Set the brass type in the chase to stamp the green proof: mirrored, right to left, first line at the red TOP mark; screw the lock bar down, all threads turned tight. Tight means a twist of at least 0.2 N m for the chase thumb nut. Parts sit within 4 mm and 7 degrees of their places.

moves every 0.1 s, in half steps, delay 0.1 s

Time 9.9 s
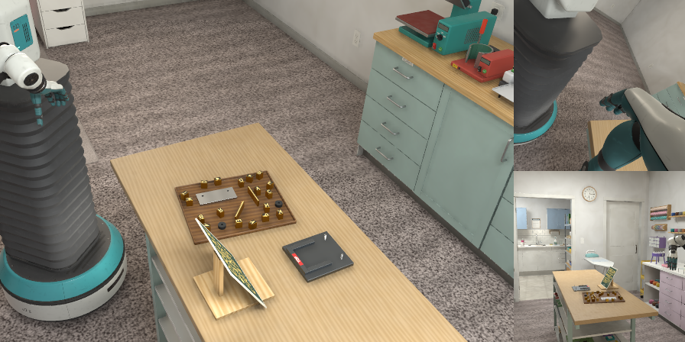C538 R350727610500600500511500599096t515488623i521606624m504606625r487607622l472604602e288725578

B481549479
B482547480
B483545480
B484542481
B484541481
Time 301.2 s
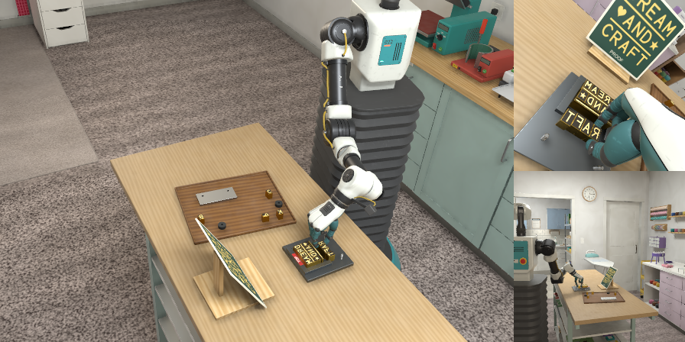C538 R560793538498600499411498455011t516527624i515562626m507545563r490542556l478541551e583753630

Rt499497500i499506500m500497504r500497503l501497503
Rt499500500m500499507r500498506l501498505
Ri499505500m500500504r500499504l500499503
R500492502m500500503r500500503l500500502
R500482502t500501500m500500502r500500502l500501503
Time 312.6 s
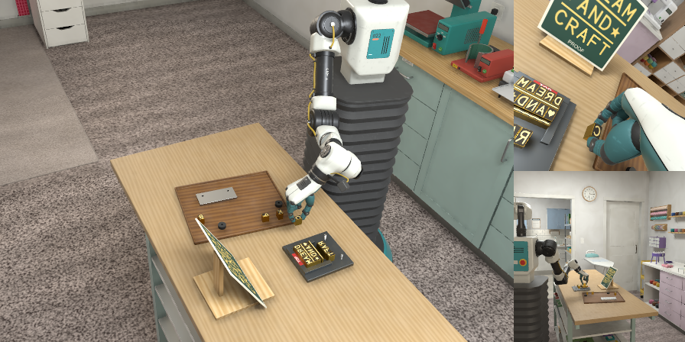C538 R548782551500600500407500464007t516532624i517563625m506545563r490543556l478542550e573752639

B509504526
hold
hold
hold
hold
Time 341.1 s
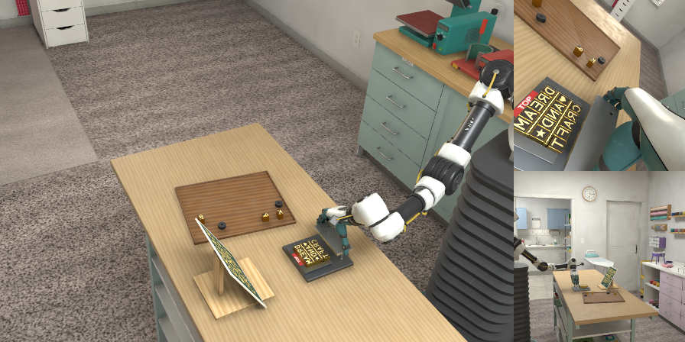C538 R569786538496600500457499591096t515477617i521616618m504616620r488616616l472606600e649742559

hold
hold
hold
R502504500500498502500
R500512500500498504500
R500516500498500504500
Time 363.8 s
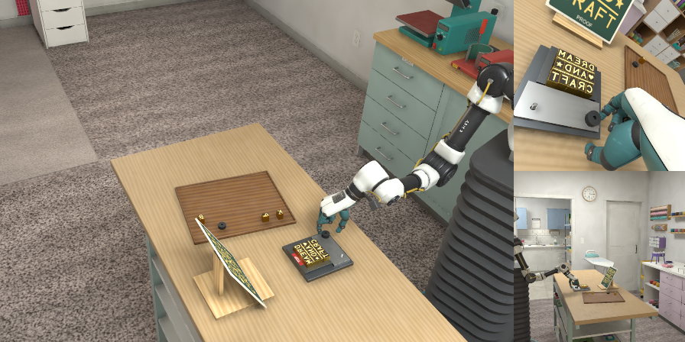C538 R571793554500600500401500489024t515522624i514579626m506544574r490540566l478540559e661764596

R536496493i501494499
R533498485i502493499
R524498478i502492500
R512498471i502495500
R496496472i500499500
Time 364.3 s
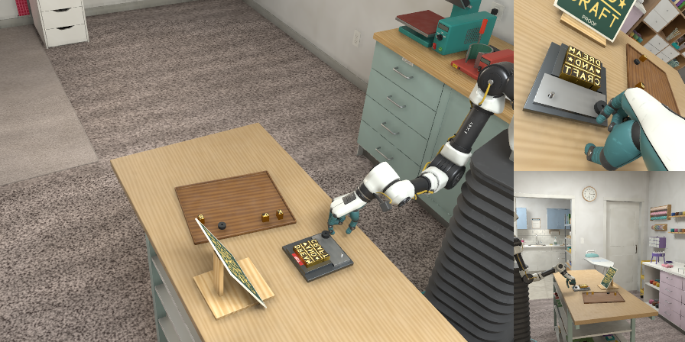C538 R578793551500600500401500489020t515522624i515571625m506544574r490540566l478540559e668766595

R482498477
R473498484
R471496494
R472496502i499506501
R479498508i498510502
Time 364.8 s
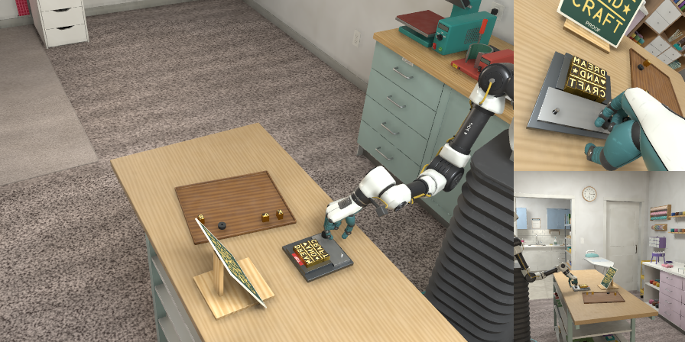C538 R573793546500600500401500488016t515522624i517563624m506544574r490540566l478540559e664764590

Ri498513502
Ri497513502
Ri497514502
Ri496511501
hold
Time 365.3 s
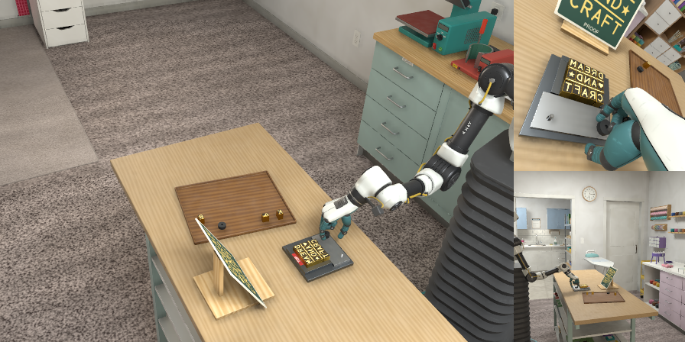C538 R571793547500600500401500488023t515522624i515577626m506544574r490540566l478540559e662763590

Ri498500499
R504496502i499496499
R501496508i500494499
R495496518i500492500
R498496526i501491500
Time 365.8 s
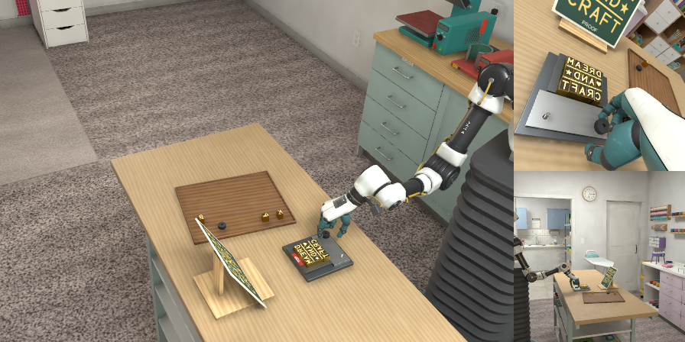C538 R570793548500600500401500489025t515522624i513580625m506544574r490540566l478540559e661763591

R508496527i501490500
R518498525i501489499
R525498516i502488499
R535498505i502488498
R538496495i502489498
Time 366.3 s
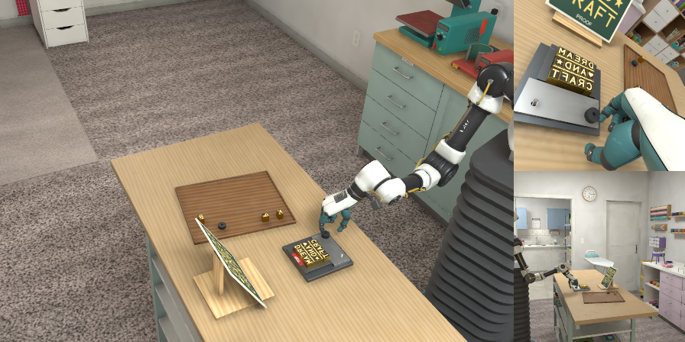C538 R572793554500600500401500489022t515522624i514574626m506544574r490540566l478540559e662764597

R535496483
R522496476i501499500
R508498473i500505501
R494498474i499506501
R480498479
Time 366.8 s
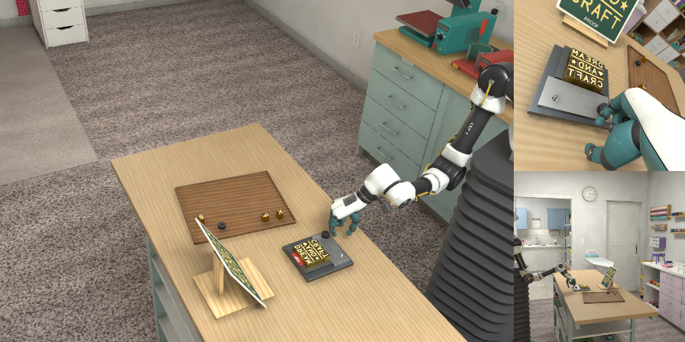C538 R578793549500600500401500489019t515522624i516568625m506544574r490540566l478540559e668766594

R473496484
R471496494
R472498504i499507501
R475498518i499510502
R482498527i498513502
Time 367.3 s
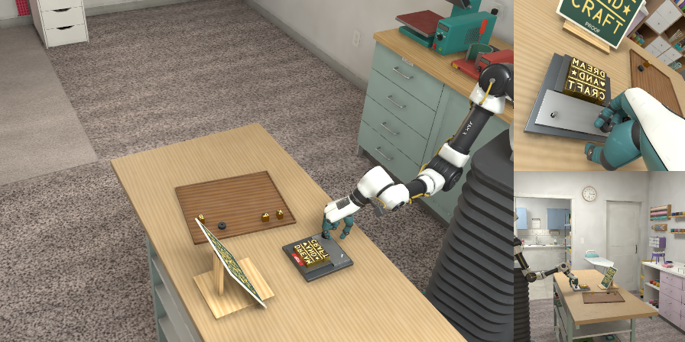C538 R572793546500600499401500488016t515522624i517563624m506544574r490540566l478540559e663763590

R491498537i497515502
R501498544i496515502
R515500537
R526496520i498497500
R532496504i499494500
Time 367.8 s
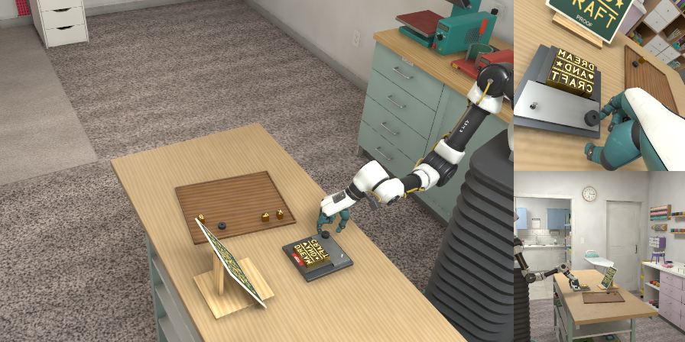C538 R571793554500600500401500489024t515522624i514580626m506544574r490540566l478540559e662764597

R537496491i501493499
R531498484i502492499
R522496478
R508498473i501496500
R494498474i500499500
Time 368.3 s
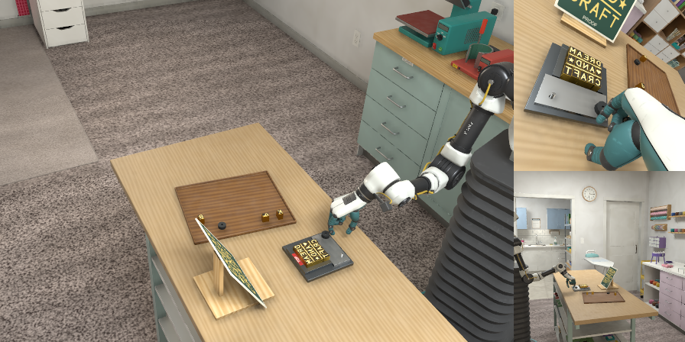C538 R578793551500600500401500489020t515522624i515571625m506544574r490540566l478540559e668766595

R480498477
R473496484i500501500
R469496494
R472498506i499506501
R477498518i498509501
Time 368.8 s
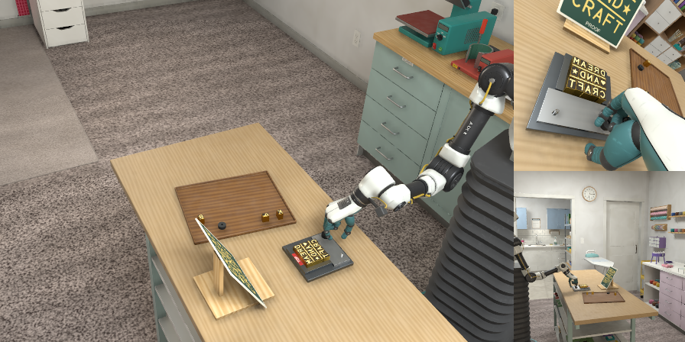C538 R573793546500600500401500488017t515522624i517564624m506544574r490540566l478540559e664764590

R484498527i497510502
R491496537i497513502
R499498544i496514502
R515500539
R526498522i497497499
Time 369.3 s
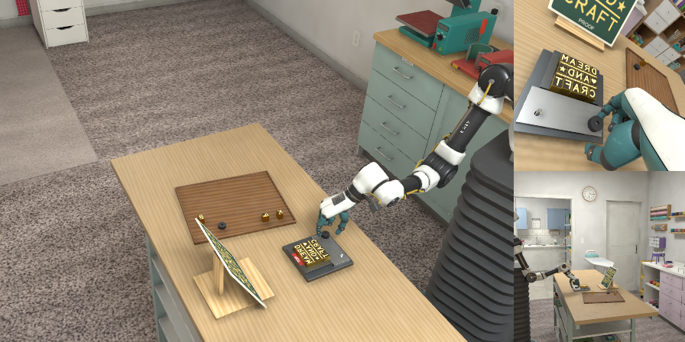C538 R570793552500600500401500488025t515522624i514580626m506544574r490540566l478540559e661763595

R534496503i499495499
R537496491i501494499
R533498483i502493500
R522498476i502492500
R508498473i501495500
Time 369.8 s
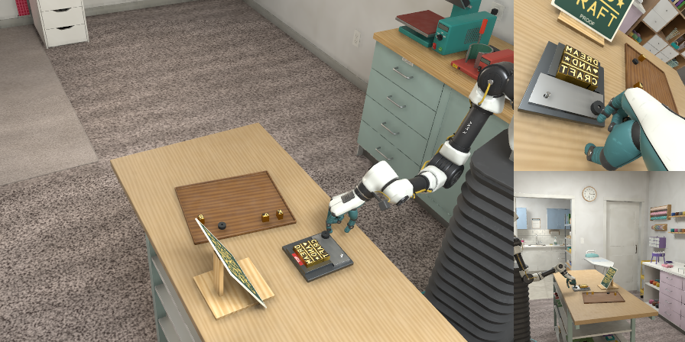C538 R577793552500600500401500489021t515522624i515573625m506544574r490540566l478540559e667766596

R492496475i500499500
R480498477
R473498484
R471496494
R472496504i499506501
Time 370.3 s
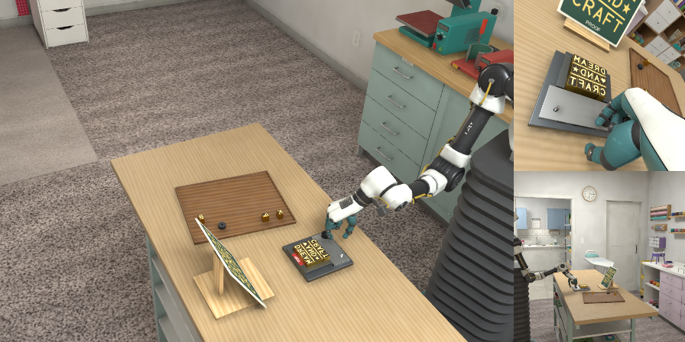C538 R574793546500600500401500489017t515522624i516565625m506544574r490540566l478540559e665764590

Ri498509501
R491496509i498512501
Ri497512501
Ri497513501
Ri496510501
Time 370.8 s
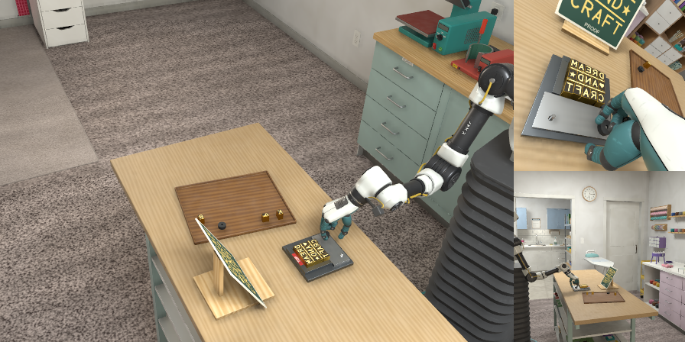C538 R571793546500600499401500488021t515522624i516572625m506544574r490540566l478540559e662763590

Ri497504500
R504498504i498500500
Ri499497500
R501498508i500495500
R495498518i500493500
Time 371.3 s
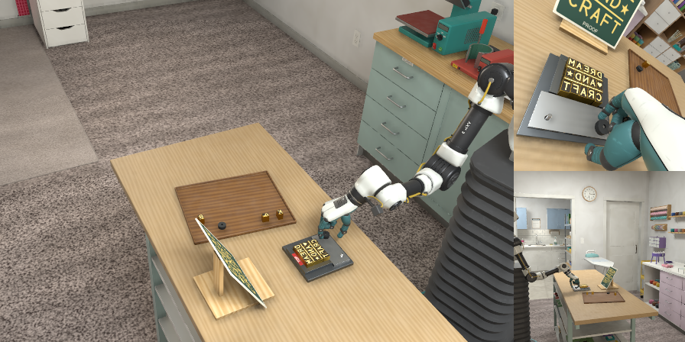C538 R570793547500600500401500488025t515522624i514579626m506544574r490540566l478540559e662763590

R498498526i500492500
R504498530i500491499
R516498527i500490499
R524498520i501489499
R533498510i502489499
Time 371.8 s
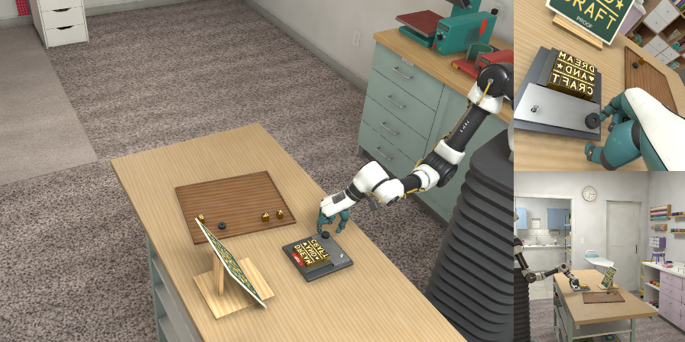C538 R570793553500600500401500489023t515522624i513577626m506544574r490540566l478540559e661764596

R540498499i502488498
R539498487i502488498
R530496478i501493499
R514498475i500502501
R498498474i500506501
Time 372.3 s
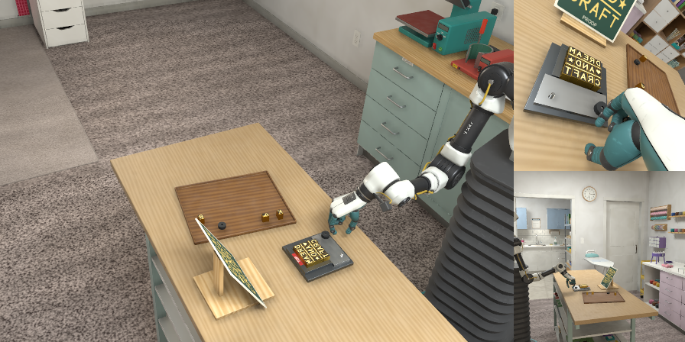C538 R578793551500600500401500489017t515522624i515565624m506544574r490540566l478540559e668766595

R482498477
R473496482
R471496492
R474496502i499505501
R481496507i498508501
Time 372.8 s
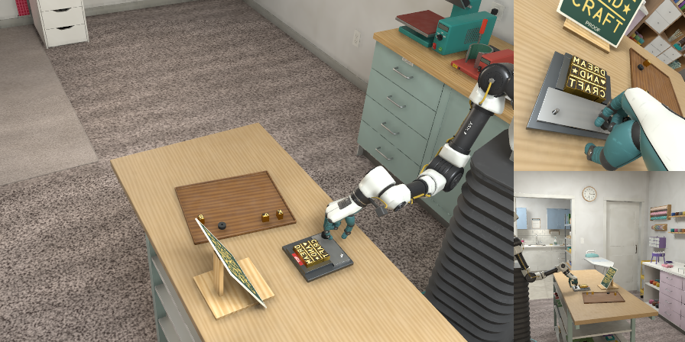C538 R573793546501600500401501489016t515522624i517563624m506544574r490540566l478540559e664764590

Ri497513502
Ri497517503
Ri496520503
Ri496522503
Ri495524502
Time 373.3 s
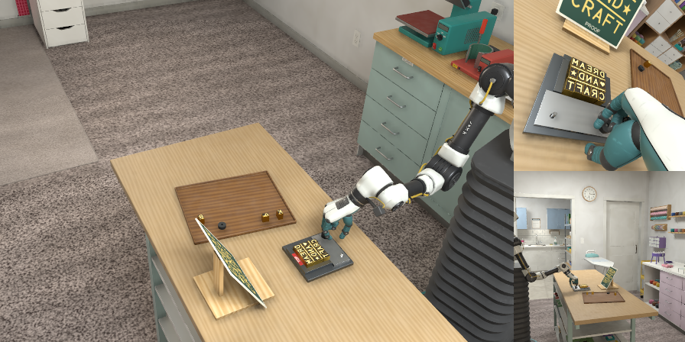C538 R572793546501600499401501488015t515522624i517560623m506544574r490540566l478540559e662763590

Ri495526502
R498496502i494527502
R504492496i494527501
R502484494i495524500
R492474499i496519499
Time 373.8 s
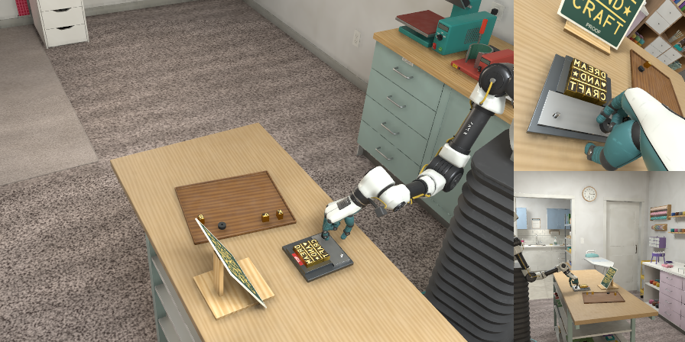C538 R573792545500600500401500488026t515522624i513582626m506544574r490540566l478540559e663763589

R486470505i501494500
R483470511i503484500
R481478517i503482500
R481486519
R489492513
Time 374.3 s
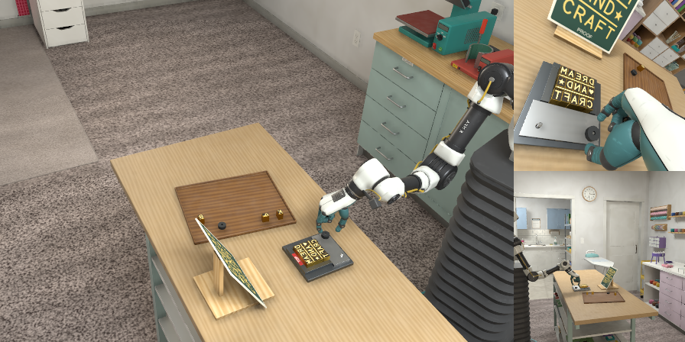C538 R568787548500600500401500489022t515522624i515575625m506544574r490540566l478540559e658762590

Ri500498500
hold
hold
hold
R502496500t500499500i500501500m500500501
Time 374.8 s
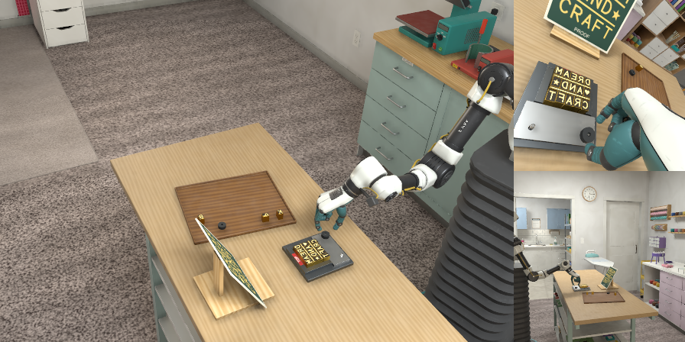C538 R567786549500600500401500489021t515522624i515572625m506544574r490540566l478540559e657761591

Rt499493502i501509502m499501508
Rt499481502i502520502m498509531
Rt500472500i505525500m498537547
Rt501473497i504524497m500552542
Ri507515497m502552522
Rm502532504
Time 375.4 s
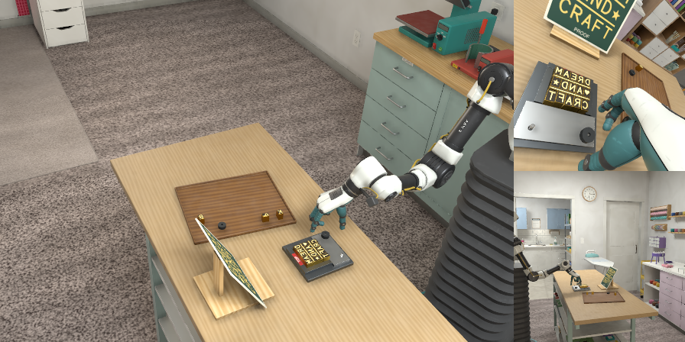C538 R566786549500600500401500489074t515496625i519598626m504574621r490540566l478540559e657761591

Rt500497499m501515499
hold
hold
Rt500512501i500493501m500492500
Rt500517501i500488501m500488500
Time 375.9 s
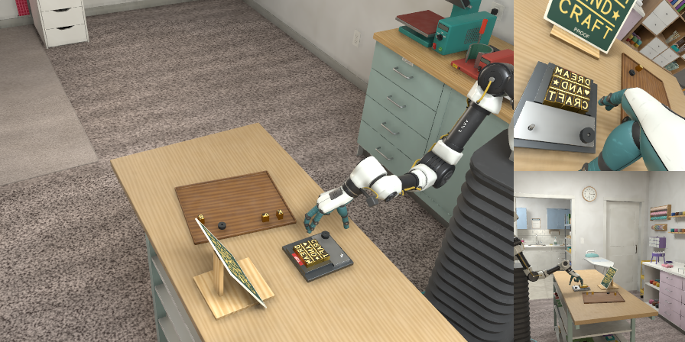C538 R566786549500600500401500489096t515488623i524605625m506606625r490540566l478540559e657761591

Rt500516501i500487500m500488500
Rt500513500i500489500m500488500
Rt500515500i500489500m500488500
Rt500515500i500488500m500488500
Rt500513500i500489500m500488500
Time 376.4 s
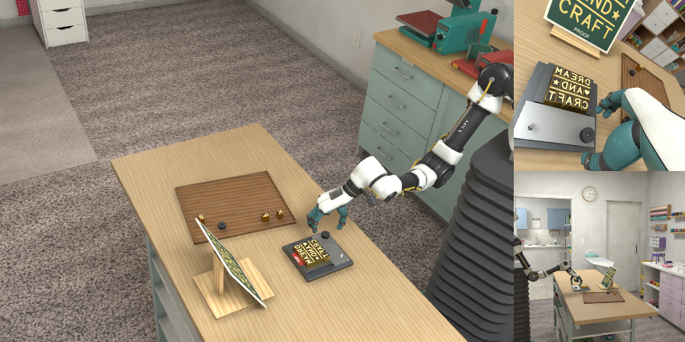C538 R566786549500600500401500489058t515513624i524585626m506586625r490540566l478540559e657761591

Ri500488500m500488500
Rt500501500i500495500m500489500
Rt500501500i500494500m500495500
Rt500499500i500498500m501500500
Rt500508499i499494499m500498499r500500499l501500499
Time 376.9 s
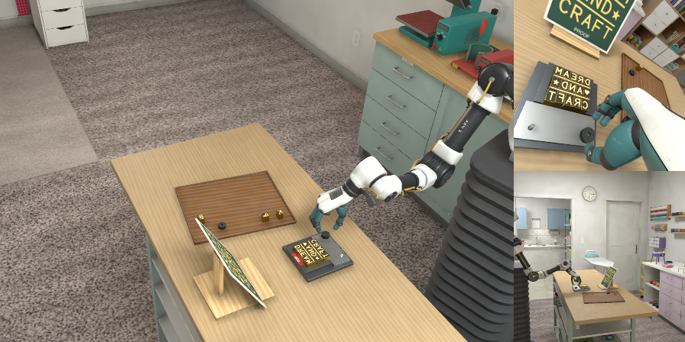C538 R566786549500600500401500489036t515522624i524573626m506572625r490540566l478540559e657761591

Rt499500500i500499500m500499500r500501500l500500501
Rt500509498i500495499m500494499r500500499l500500499
Rt500498500i500501500m500499500r500500501l500500501
Ri500501500
R504498500m500502501
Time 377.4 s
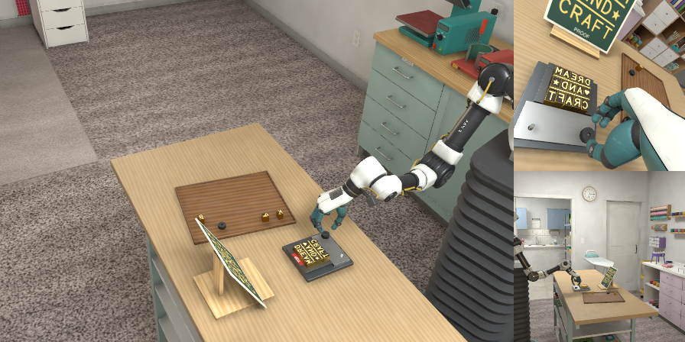C538 R566786549500600500401500489027t515527623i523569625m506569625r490540566l479539559e657761591

hold
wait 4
R504498500500502500500
hold
hold
hold
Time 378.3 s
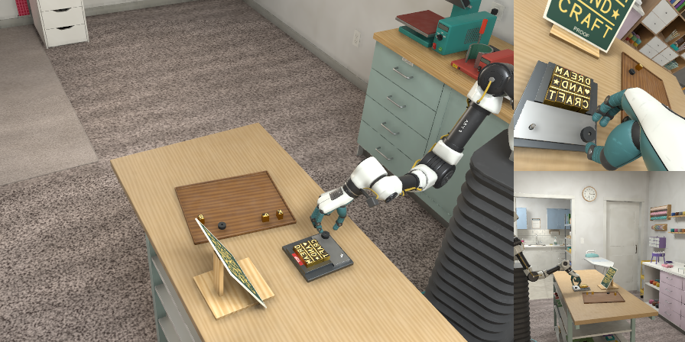C538 R567787549500600500401500490032t515524624i524570625m506571626r490540566l479539560e657761591

hold
hold
R504496500
hold
R504498500
hold
R504498500500502500500
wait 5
R502502500500504502500
R502508500500508502500
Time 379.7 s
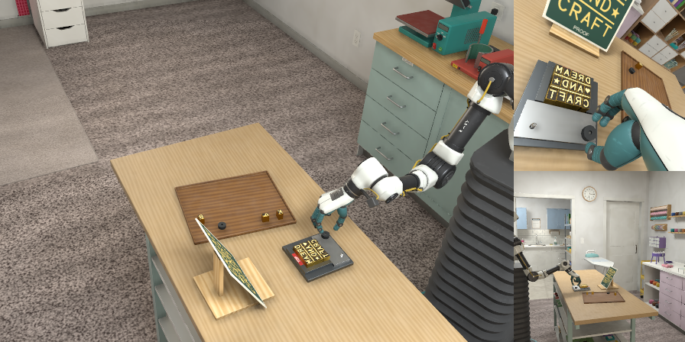C538 R567787549500600500400500491032t515524624i524570625m506571626r490540566l479539560e657761591

R502520500500514500500
R500524500500520500500
R500522498500518500500
R500514498500512502500
R502506500
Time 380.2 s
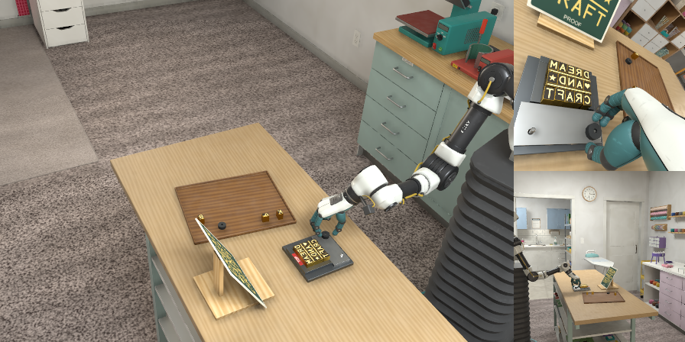C538 R567792549500600500400500503032t515524624i524570625m506571626r490540566l479539560e659762589

R502500502500502500500
hold
Rt500504500i500496500m500494499
hold
Rt500504500i500496500m500495500
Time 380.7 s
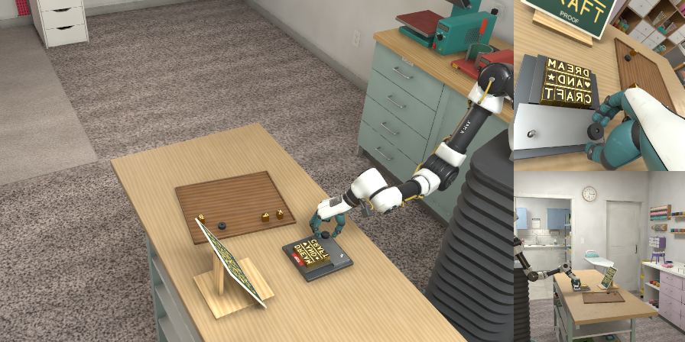C538 R567793549500600500400500506031t515524624i524570625m506570625r490540566l479539560e659762588

Rt500503500i500496500m500501500
Rt500503500i500495500m500501500
Ri500501500
Rt500503500i500501500
Rt500499500i500498499
Rt500509497i499492498m500495498r500500498l500500499
Rt501518494i498487497m500490497r500500497l500500497
Rt502519494l501500497
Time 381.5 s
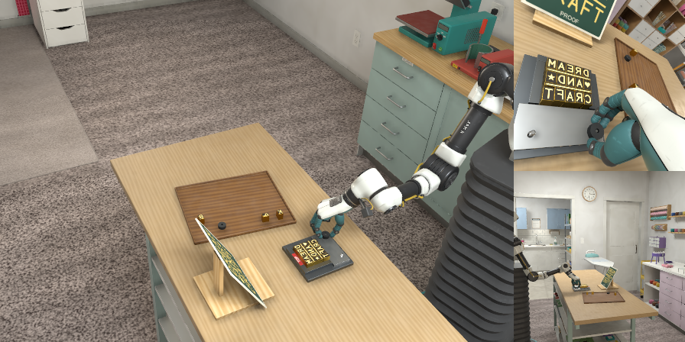C538 R567793549500600500400500506020t515531623i524566625m506567625r490540566l479539559e659762588

R504496500t502521493i498486496m499490496r500500497
Rt502522492m499490496r500500497l501501498
R504496500500506500500l500500498
R504496500500514500500t502525490i498484495m500488495r500500497l500500498
R504496498500522500500r500500497l500500498
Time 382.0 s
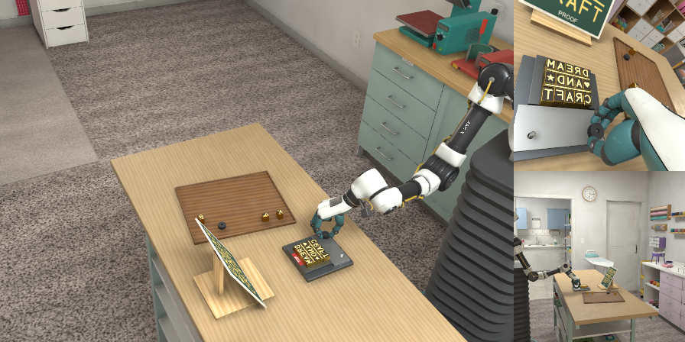C538 R567793549500600500400500508018t516532623i524565626m506565625r490540561l479540555e659762588

R504496498502528500500l500501498
R504496500502532500500r500501497l500501498
R504496500500534500500t505527488i496484494m499486494l500501498
R504496500500532500500t507531486i496482493m499485493
R504496500500532500500r499501499l500501499
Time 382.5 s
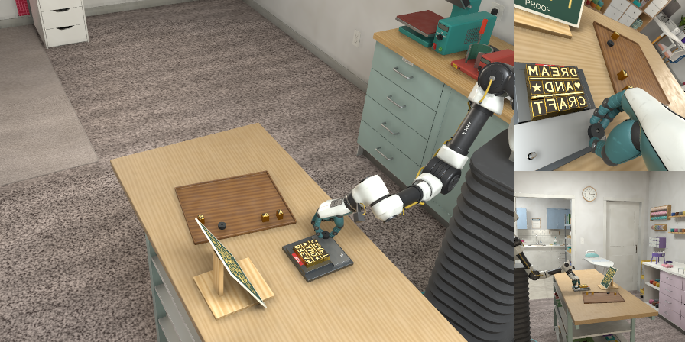C538 R567793549500600500406500534016t512533623i525563625m506565625r490541557l478541552e659760582

R504496502500534500500l500501499
R504496502500534500500t510530486m500484493
R504496500500534500500t511530486r500501499
R504496500502534500500
R504496500500534500500
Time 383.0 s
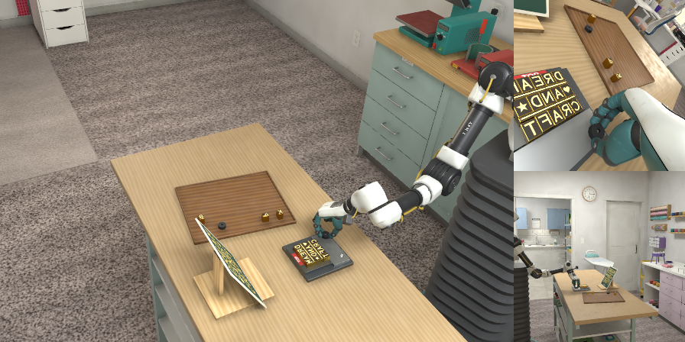C538 R566793549499600500419499559015t510534623i525563625m506566625r490542556l478542551e656757576

R504496502500534498500
R504494502500534498500t513530486r500501500
R504496502500534498500
R504496500500534500500
R504494500500534500500t515530486i496483493
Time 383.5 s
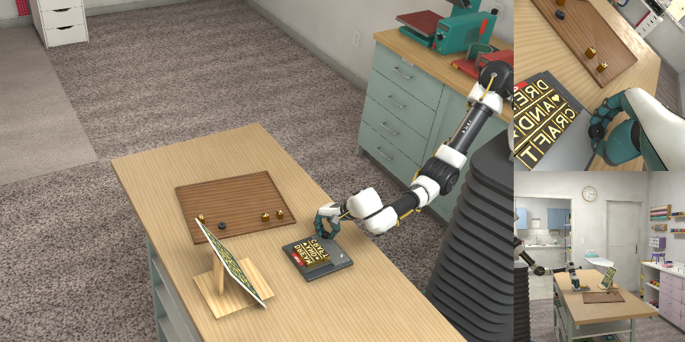C538 R566794549499600500440500580015t510534623i525562625m506566625r490543556l478542551e652752571

R504494500500528500500
R506496502500520498500
R506496502500512498500t517531485i496483493m499482492
hold
hold
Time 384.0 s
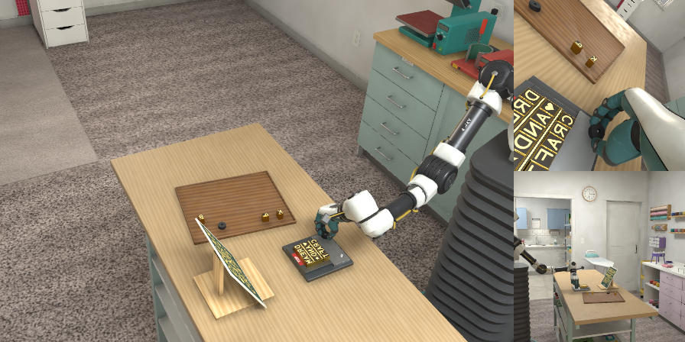C538 R566793548500600500454500589015t510534623i525562625m507566625r490543556l478542551e648747567

R506496500500502500500t513524490i496487495m499486494
Rt504508498i498495499m499495499
Rt499499500i500501500m500501500
R506496502t499497500i500503500m500503500
R506496502t500495500i500505500m500504500
Rt503490501i499507500m500506500r500498503l501498502
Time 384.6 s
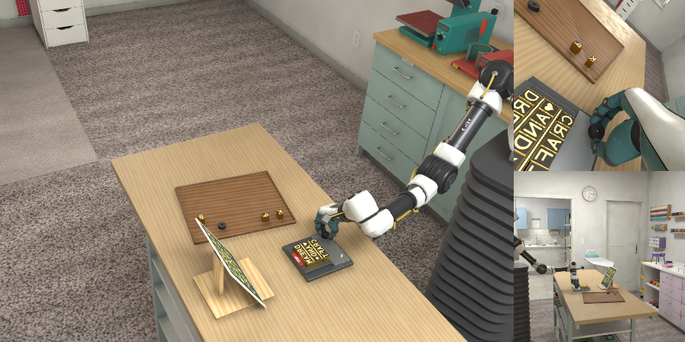C538 R566793548499600500455500589020t510532623i526564625m507569625r490543556l478542551e648747567

Rt504492501i499506500m499504500r500497504l500499503
Rt504495501i498504500m499499500r500499505l501498506
Ri499501500r500499503l500499503
R502486500i499499500r500500502
R502474500t501500500r500500502l500499503
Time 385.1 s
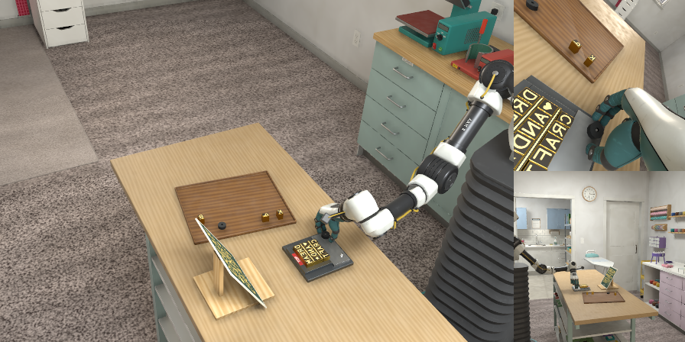C538 R566793549500600500455500589034t514523624i524572625m506572625r490541561l479540556e648747567

R502456500r500500502l501499503
R502444500r500500502
R502448500r500500502l500500502
R504464500r500500502
R504480500r500500502
